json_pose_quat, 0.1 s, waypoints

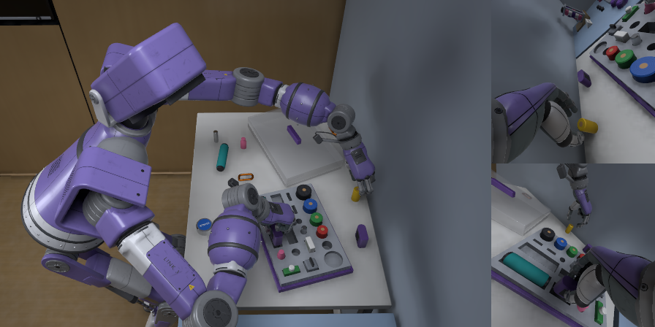R 441 -71 83, 0 0 -100, 96 27 0, 19, tips 15 29 124, 23 63 125, 6 63 125, -11 43 56. L 699 90 75, 24 9 -97, -35 94 0, 40, tips 15 -19 125, 23 -74 125, 6 -74 126, -10 -41 66. Base. Camera 351 -761 1141, 1 66 -75, 100 -1 0
{"right": {"position": [0.441, -0.071, 0.083], "rotation": [0.001, 0.606, 0.796, 0.000], "gripper": 0.019, "thumb": [0.015, 0.029, 0.124], "index": [0.023, 0.063, 0.125], "middle": [0.006, 0.063, 0.125], "ring": [-0.011, 0.043, 0.056]}, "left": {"position": [0.699, 0.090, 0.075], "rotation": [0.128, -0.174, 0.976, 0.025], "gripper": 0.040, "thumb": [0.015, -0.019, 0.125], "index": [0.023, -0.074, 0.125], "middle": [0.006, -0.074, 0.126], "ring": [-0.010, -0.041, 0.066]}, "base": [0.000, 0.000, 0.000]}

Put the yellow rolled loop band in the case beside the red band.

{"right": {"position": [0.439, -0.071, 0.077], "rotation": [0.011, 0.606, 0.796, 0.003], "gripper": 0.005, "thumb": [0.016, 0.040, 0.121], "index": [0.023, 0.057, 0.123], "middle": [0.006, 0.057, 0.123]}, "left": {"position": [0.699, 0.090, 0.067], "thumb": [0.015, -0.020, 0.125], "index": [0.024, -0.074, 0.125]}, "base": [0.000, 0.001, 0.000]}
